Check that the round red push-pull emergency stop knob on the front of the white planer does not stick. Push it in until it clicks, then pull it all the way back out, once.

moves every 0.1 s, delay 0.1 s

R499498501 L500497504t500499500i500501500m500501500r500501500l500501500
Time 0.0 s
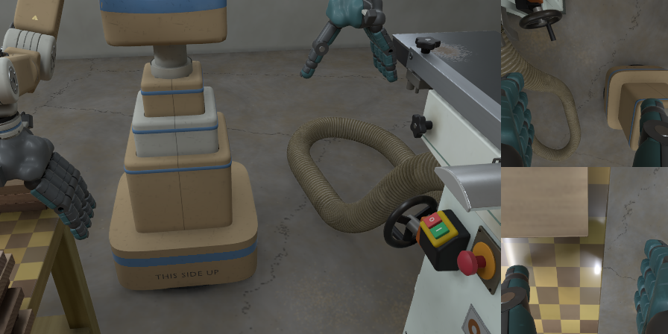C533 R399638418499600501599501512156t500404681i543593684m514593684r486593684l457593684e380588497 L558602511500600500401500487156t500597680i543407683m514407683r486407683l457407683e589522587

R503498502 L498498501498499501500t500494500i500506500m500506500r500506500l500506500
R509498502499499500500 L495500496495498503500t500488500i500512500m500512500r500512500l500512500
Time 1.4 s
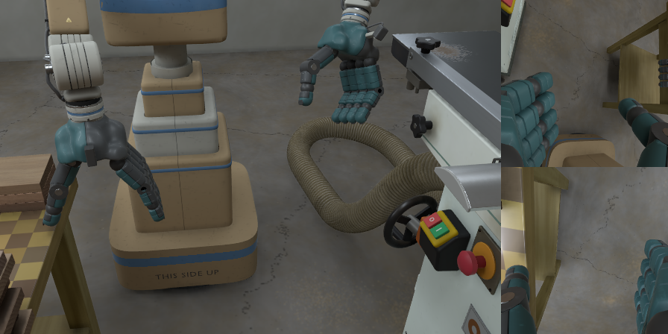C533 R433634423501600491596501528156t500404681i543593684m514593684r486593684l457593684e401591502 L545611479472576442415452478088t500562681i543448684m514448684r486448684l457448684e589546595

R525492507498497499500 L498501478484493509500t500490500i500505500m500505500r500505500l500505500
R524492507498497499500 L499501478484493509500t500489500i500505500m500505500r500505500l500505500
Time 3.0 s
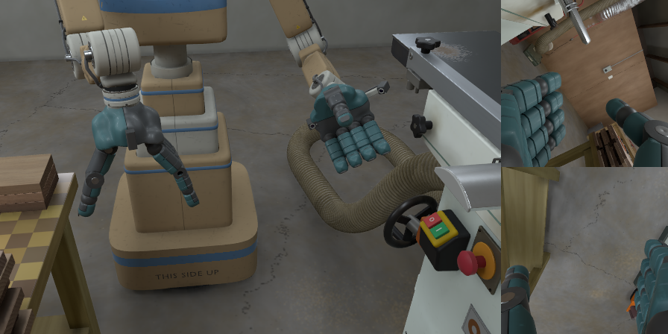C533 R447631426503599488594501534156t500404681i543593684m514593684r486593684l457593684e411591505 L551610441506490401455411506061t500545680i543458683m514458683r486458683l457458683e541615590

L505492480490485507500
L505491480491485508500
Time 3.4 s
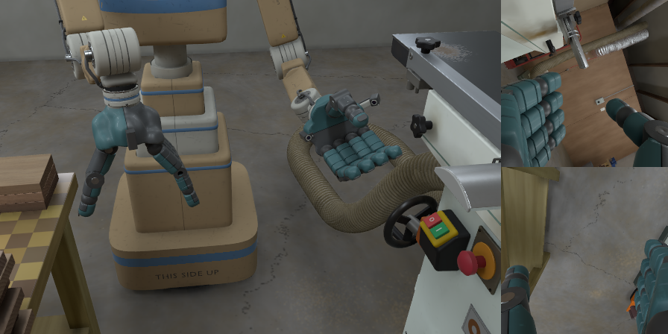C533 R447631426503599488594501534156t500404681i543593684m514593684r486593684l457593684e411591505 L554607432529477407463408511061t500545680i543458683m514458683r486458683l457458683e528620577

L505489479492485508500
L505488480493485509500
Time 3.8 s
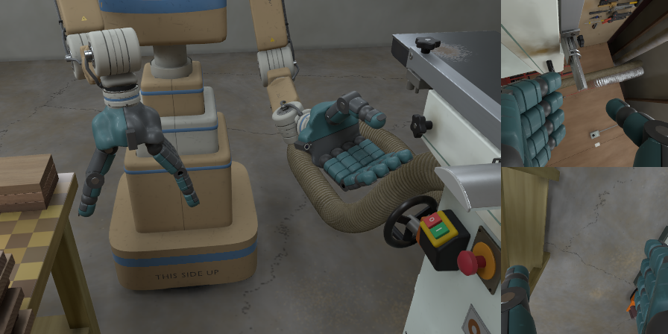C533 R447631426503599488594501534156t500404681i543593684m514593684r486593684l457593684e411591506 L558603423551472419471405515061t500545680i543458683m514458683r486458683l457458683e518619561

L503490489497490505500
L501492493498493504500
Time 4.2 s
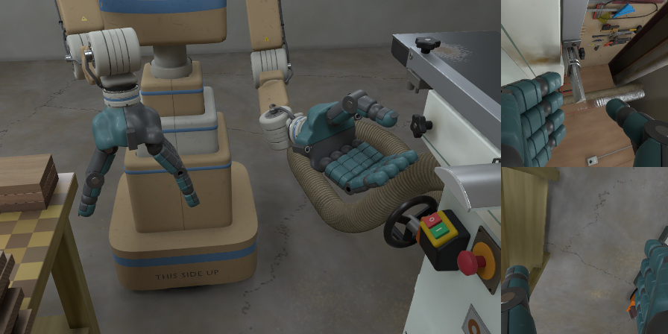C533 R447631426503599488594501534156t500404681i543593684m514593684r486593684l457593684e411591506 L559601419563472428476404515061t500545680i543458683m514458683r486458683l457458683e513616549

hold
hold
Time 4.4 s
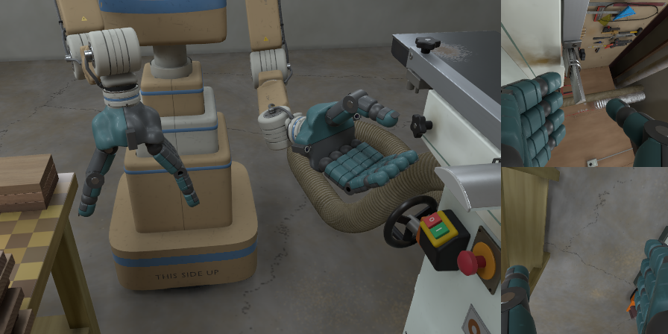C533 R447631426503599488594501534156t500404681i543593684m514593684r486593684l457593684e411591506 L559600418564473429476404515061t500545680i543458683m514458683r486458683l457458683e512616548

hold
L499497501
R498497502 L499495501
hold
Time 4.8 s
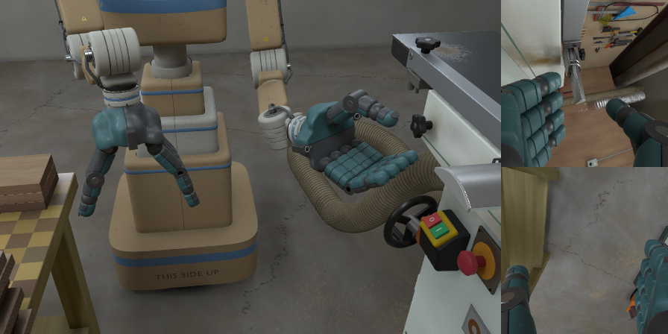C533 R447631426503599488594501534156t500404681i543593684m514593684r486593684l457593684e411591506 L559600418564473428476404515061t500545680i543458683m514458683r486458683l457458683e512616548

hold
hold
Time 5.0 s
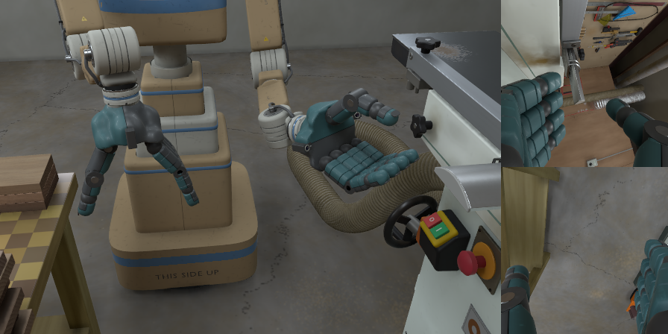C533 R447631426503599488594501534156t500404681i543593684m514593684r486593684l457593684e411591506 L559600418564473428476404515061t500545680i543458683m514458683r486458683l457458683e513616548

hold
R499501501 L499500501
R499506501e500505496 L499505501e501506496
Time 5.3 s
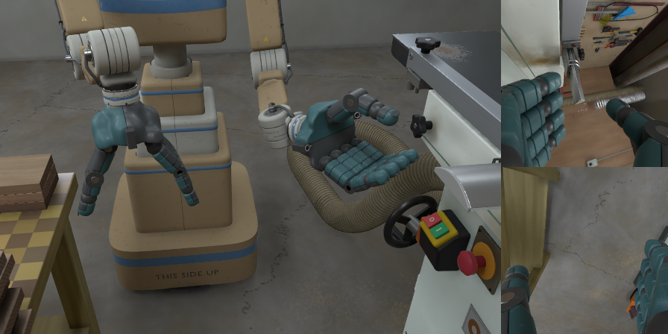C533 R447631426503599488594501534156t500404681i543593684m514593684r486593684l457593684e411591506 L559600418564473428476404515061t500545680i543458683m514458683r486458683l457458683e513616548

R499511501e500511496 L499510501e502512496
R499514501e500516496 L500515501e502516496
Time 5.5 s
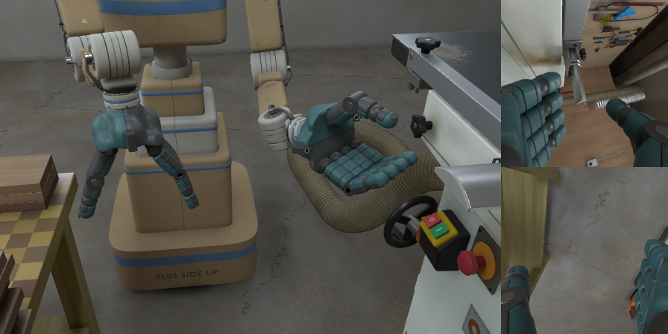C533 R447632426503599488594501534156t500404681i543593684m514593684r486593684l457593684e411592506 L559601418564473428476404515061t500545680i543458683m514458683r486458683l457458683e513617548

R499516501e500518496 L499515501e502518496
R499521502e500521496 L499520502e501521496
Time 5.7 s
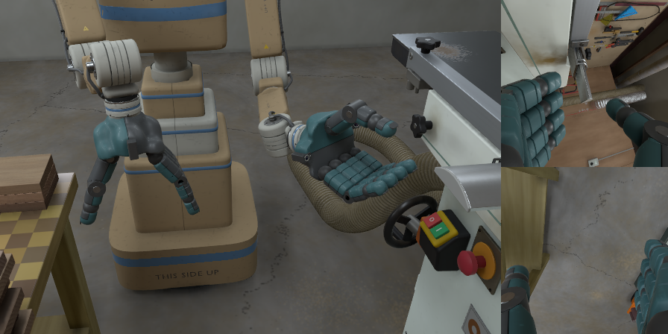C533 R447636426503599488594501534156t500404681i543593684m514593684r486593684l457593684e411596506 L559605418564473428476404515061t500545680i543458683m514458683r486458683l457458683e513621548

R499524501e500522497 L499523501e501521496
R499524501e500522496 L499523501e501521496
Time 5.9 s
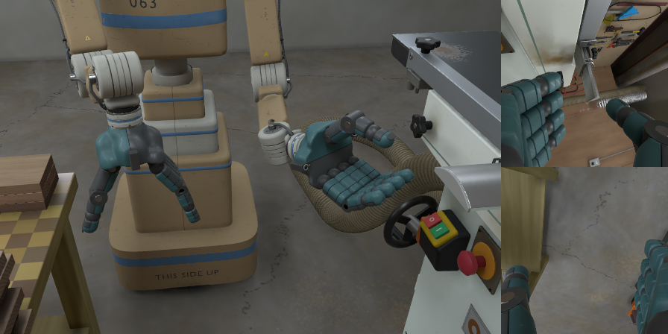C533 R447642426503599488594501534156t500404681i543593684m514593684r486593684l457593684e411602506 L559612418564473428477404515061t500545680i543458683m514458683r486458683l457458683e513626548

R499521501e500521496 L499520501e501521496
R499518502e500520495 L499518501e502521496
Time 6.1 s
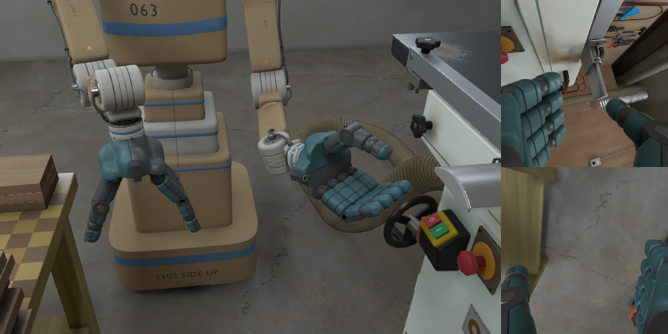C533 R447647426503599488594501534156t500404681i543593684m514593684r486593684l457593684e411608506 L559616418564473428476404515061t500545680i543458683m514458683r486458683l457458683e513631548

R500518501e500520495 L499518501e502521496
R500519501e500521495 L499519501e502521496
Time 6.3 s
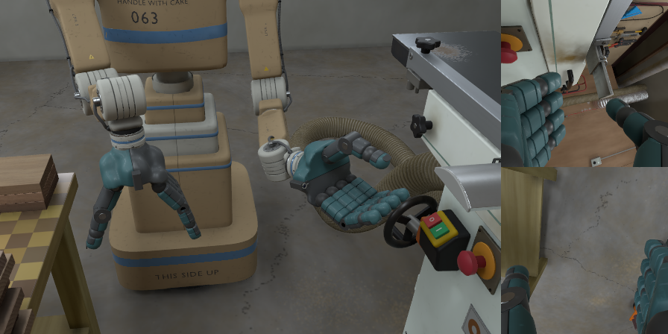C533 R447653427503599488594501534156t500404681i543593684m514593684r486593684l457593684e411613505 L559622418564473428476404515061t500545680i543458683m514458683r486458683l457458683e513636548

R499520501e500521495 L499519501e502521496
R499519501e500521495 L499518501e502521496
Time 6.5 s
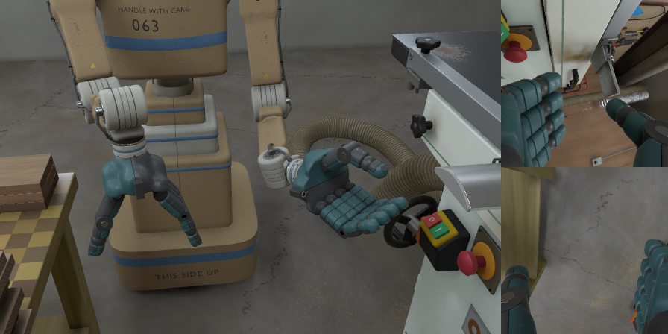C533 R447657426503599488594501534156t500404681i543593684m514593684r486593684l457593684e412618505 L559627418564473428476404515061t500545680i543458683m514458683r486458683l457458683e513641548

R499519501e500521494 L499518501e502521497
R499518501e500521494 L499518501e502521497
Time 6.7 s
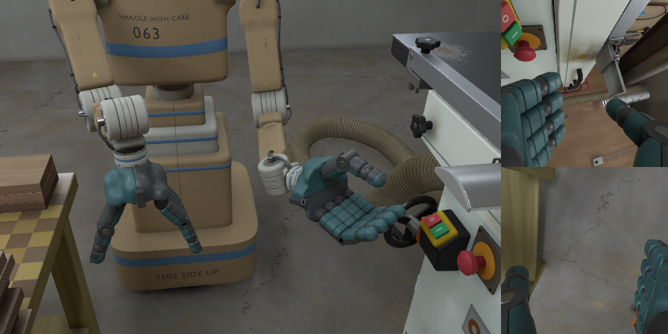C533 R447661427503599488594501534156t500404681i543593684m514593684r486593684l457593684e412624505 L559630418564473428476404515061t500545680i543458683m514458683r486458683l457458683e513646548

R499518501e500521494 L499517501500500500500e502521497
R500519501500500500500e500521494 L500518501e502521496
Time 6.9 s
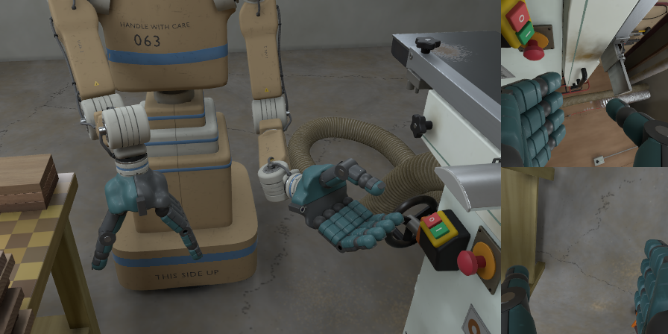C533 R447667427503599488594501534156t500404681i543593684m514593684r486593684l457593684e412629505 L559636418564473428476404515061t500545680i543458683m514458683r486458683l457458683e514651548

R499519501e501521494 L500518501e502521496
R499518501e500521494 L499517501e502521496
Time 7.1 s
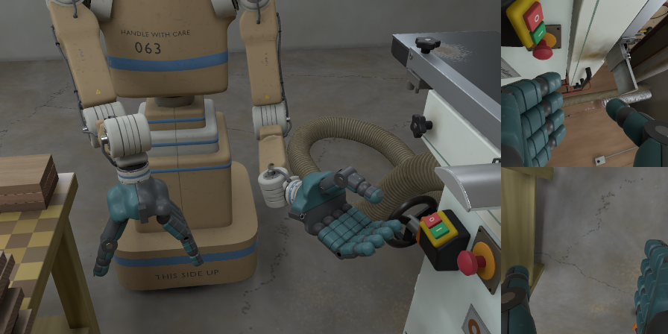C533 R447671427503599488594501534156t500404681i543593684m514593684r486593684l457593684e412635504 L559640418564473428477404515061t500545680i543458683m514458683r486458683l457458683e514656548

R499518501e500521495 L499517501e502521496
R499518502e500522495 L499517501e502521496
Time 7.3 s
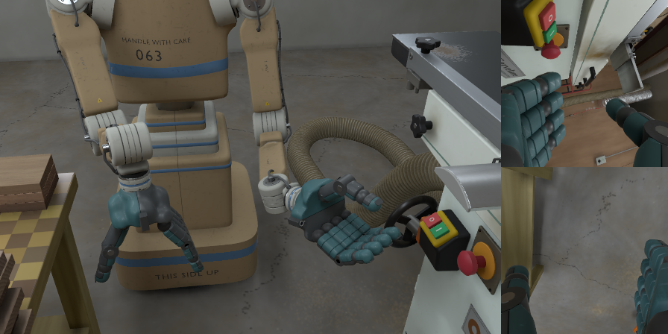C533 R447675427503599488594501534156t500404681i543593684m514593684r486593684l457593684e412640504 L559645418564473428477404515061t500545680i543458683m514458683r486458683l457458683e514661548

R500519501e501522495 L499518501e502521496
R500517501e501521494 L499517501e502521496
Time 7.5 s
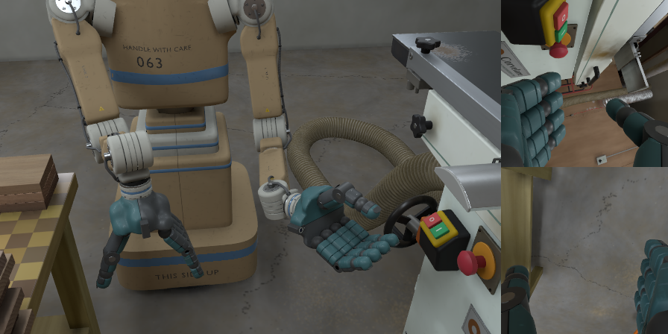C533 R447680427503599488594501534156t500404681i543593684m514593684r486593684l457593684e413645504 L559649418564473428477404515061t500545680i543458683m514458683r486458683l457458683e515666548

R499518501e500522494 L500517501e503521496
R499521502501500500500e500522495 L500517501e503521496
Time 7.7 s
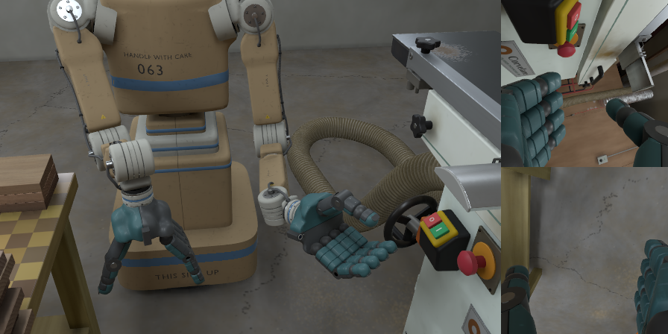C533 R447684427503599488594501534156t500404681i543593684m514593684r486593684l457593684e413651503 L559653418564473428477404515061t500545680i543458683m514458683r486458683l457458683e515671548

R499526503502500501500e500523495 L499517501e502521497
R499530503502500500500e499524496 L499517501e502522496
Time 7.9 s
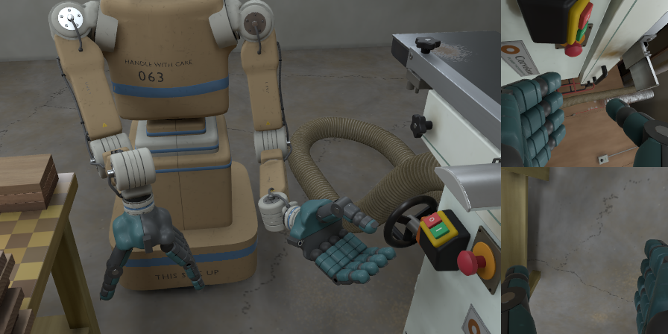C533 R447690427503599490594501534156t500404681i543593684m514593684r486593684l457593684e413656503 L559658418564473428477404515061t500545680i543458683m514458683r486458683l457458683e515675548

R499533504503500500500e499525497 L500517501e502522496
R499535505503500500500e499526498 L500517501e503522496
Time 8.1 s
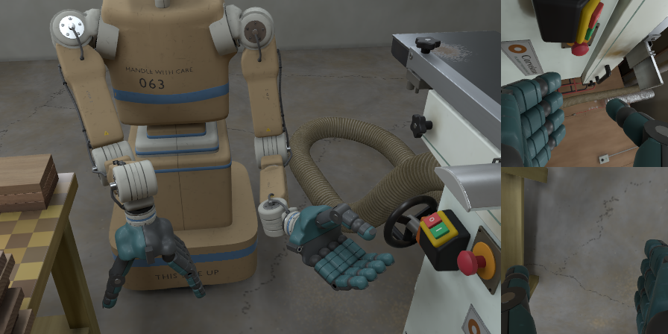C533 R446697428503600492594500534156t500404681i543593684m514593684r486593684l457593684e413662503 L559662418564473428477404515061t500545680i543458683m514458683r486458683l457458683e516680548

R499535506503500500500e499526498 L499516501e502522496
R499535506503500500500e499526498 L499516501e502522496
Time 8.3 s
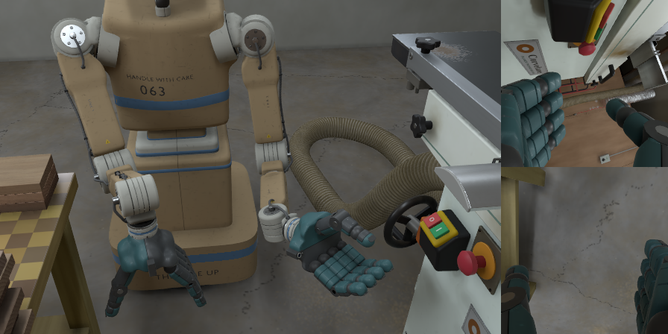C533 R446705429503600494594500534156t500404681i543593684m514593684r486593684l457593684e413668503 L559667418564473428477404515061t500545680i543458683m514458683r486458683l457458683e516685548

R499531505503500501500e499525497 L499514501e503522496
R499524505503500501500e500524495 L500510501e504522495
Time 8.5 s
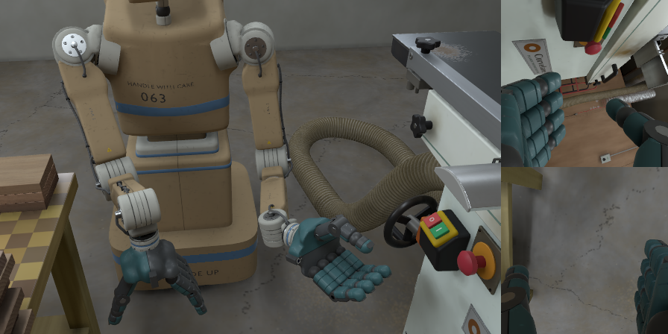C533 R446713430502600497594499534156t500404681i543593684m514593684r486593684l457593684e413674503 L559670418564473428477404515061t500545680i543458683m514458683r486458683l457458683e517690548

R499516504e499517496 L500506501e503515495
R499509502e498508497 Le501507496
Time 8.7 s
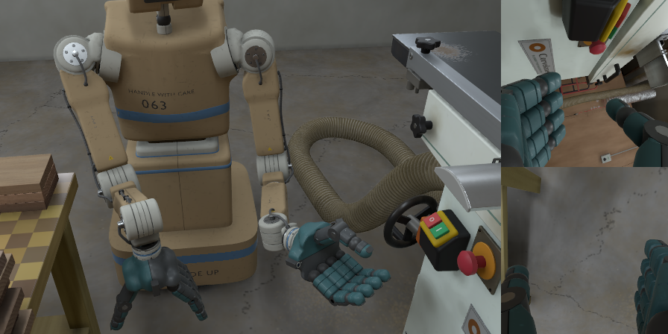C533 R446719431501600499594499534156t500404681i543593684m514593684r486593684l457593684e413680503 L559673418564473428477404515061t500545680i543458683m514458683r486458683l457458683e518696548

L499497501499500500500
hold
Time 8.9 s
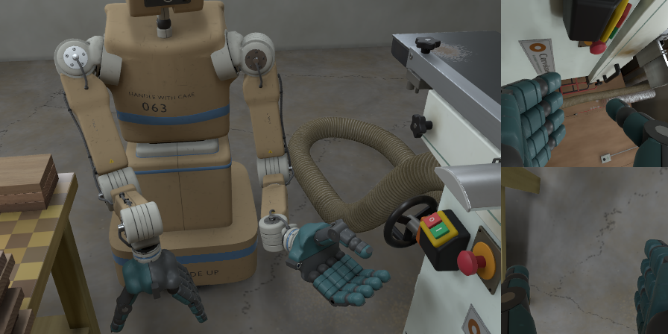C533 R446720431501600499594499534156t500404681i543593684m514593684r486593684l457593684e413682503 L559673418564473428476404515061t500545680i543458683m514458683r486458683l457458683e518697548

hold
hold
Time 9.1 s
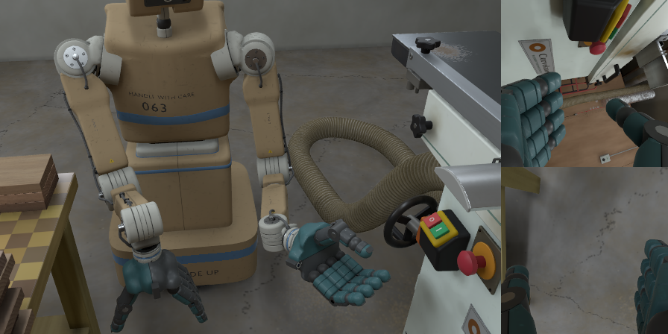C533 R446720431501600498594499534156t500404681i543593684m514593684r486593684l457593684e414682503 L559673418564473428477404516061t500545680i543458683m514458683r486458683l457458683e518697548

hold
L501496497499497501500
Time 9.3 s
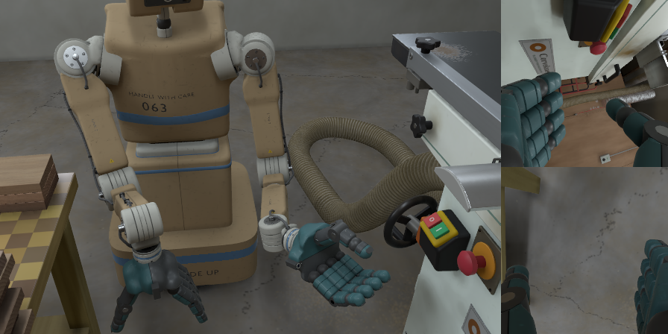C533 R446720431501600499594499534156t500404681i543593684m514593684r486593684l457593684e414682503 L559673418564473428477404516061t500545680i543458683m514458683r486458683l457458683e518697548

L504492492497493503500
L507488487496489506500
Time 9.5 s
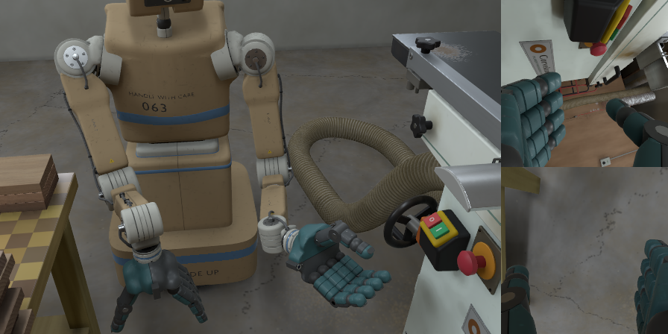C533 R446720431501600499594499534156t500404681i543593684m514593684r486593684l457593684e413682503 L560672417567473431477404516061t500545680i543458683m514458683r486458683l457458683e518697546

L510486483495486508500
L511483481495485509500
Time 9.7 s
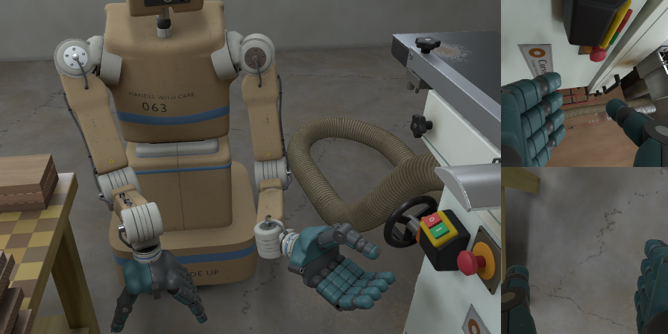C533 R446720431501600499594499534156t500404681i543593684m514593684r486593684l457593684e413682503 L562670414574474438480404517061t500545680i543458683m514458683r486458683l457458683e516696539

L511483482495484509500
L511482483495484509500
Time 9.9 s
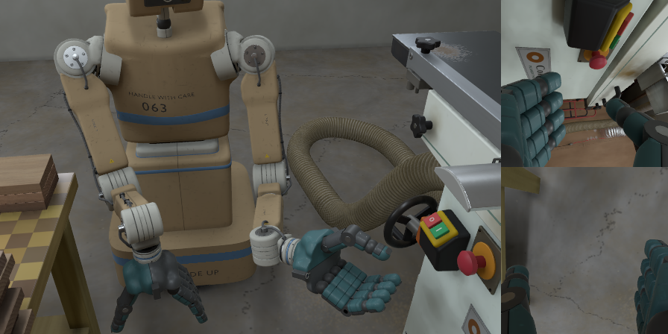C533 R446720431501600499594499534156t500404681i543593684m514593684r486593684l457593684e414682503 L565667410582476449484403520061t500545680i543458683m514458683r486458683l457458683e515692528

L511482483495484510500
L512481484495484510500
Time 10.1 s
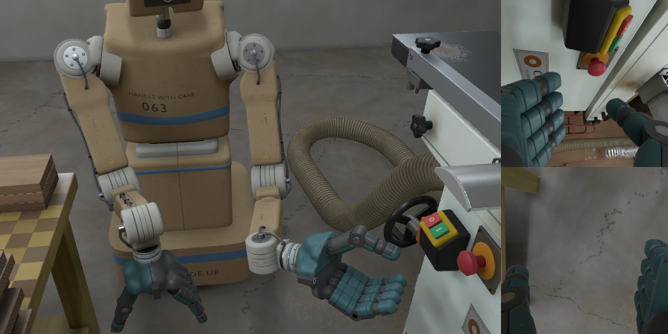C533 R446720431501600499594499534156t500404681i543593684m514593684r486593684l457593684e414682503 L568664406589480460488403522061t500545680i543458683m514458683r486458683l457458683e514687517

L513479486496484510500
L515478488496484510500
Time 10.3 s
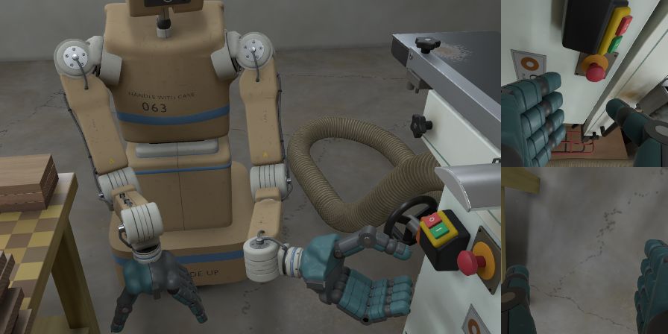C533 R446720431501600499594499534156t500404681i543593684m514593684r486593684l457593684e414682503 L571660403595484473491403525061t500545680i543458683m514458683r486458683l457458683e513679506

L517477491496485509500
L517478495496487508500
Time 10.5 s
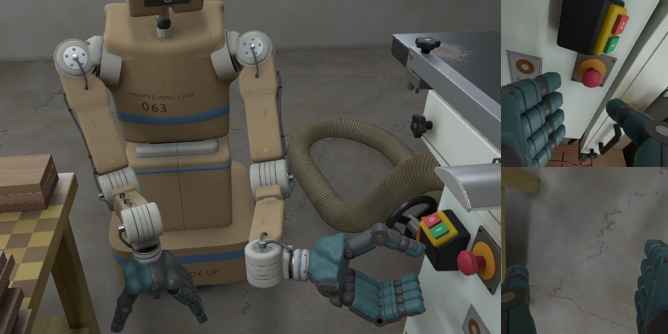C533 R446720431501600499594499534156t500404681i543593684m514593684r486593684l457593684e414682503 L574657401598489482494404526061t500545680i543458683m514458683r486458683l457458683e513669495

L516480499497489507500
L512484501498492506500
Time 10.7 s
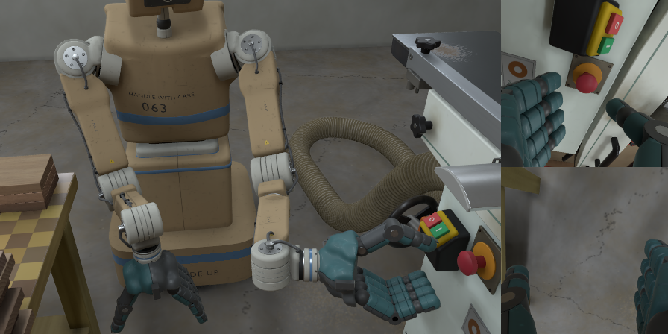C533 R446720431501600499594499534156t500404681i543593684m514593684r486593684l457593684e414682503 L579651400600495495496404529061t500545680i543458683m514458683r486458683l457458683e514659487

L508489502499495504500
L503494502500497502500
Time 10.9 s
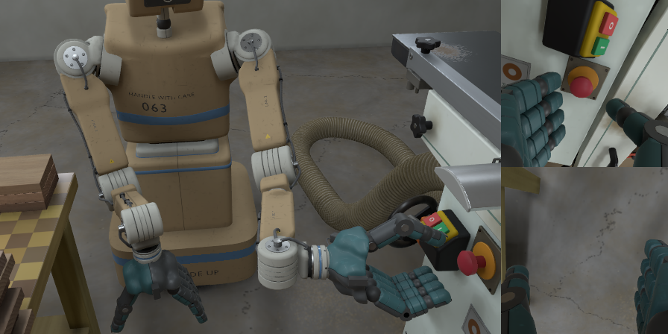C533 R446720431501600499594499534156t500404681i543593684m514593684r486593684l457593684e414682503 L581649400600499501498405530061t500545680i543458683m514458683r486458683l457458683e515652483

hold
hold
